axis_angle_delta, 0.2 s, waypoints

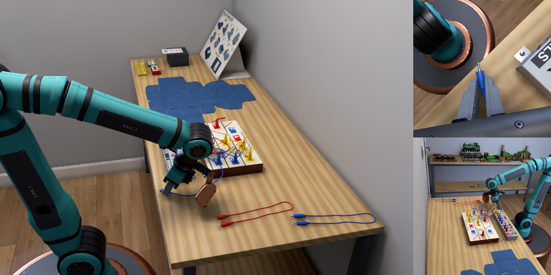R 343 -32 825, -32 32 -89, 70 71 0, 11. Camera 20 -981 1604, 37 78 -51, 90 -43 1

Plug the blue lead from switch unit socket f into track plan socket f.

position: 1.3 0.8 5.4; rotation: 0.76 0.30 0.57 0.1; gripper: 0.0
